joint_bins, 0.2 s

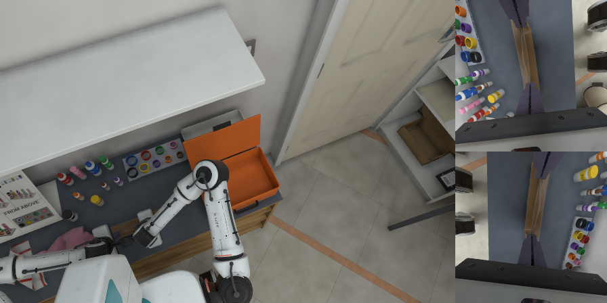R joints 107 13 -121 124 67 -67 28, 387 -46 79, 37 -1 -93, 93 -2 37, 2. L joints 98 33 -115 131 59 -75 15, 390 111 79, 36 -1 -93, -93 1 -36, 2. Torso joints 352. Base. Camera 63 -234 1281, 38 -15 -91, -38 -93 -1

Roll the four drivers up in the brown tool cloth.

128 128 128 128 128 128 128 6 127 128 127 129 124 128 130 7 128 128 128 128
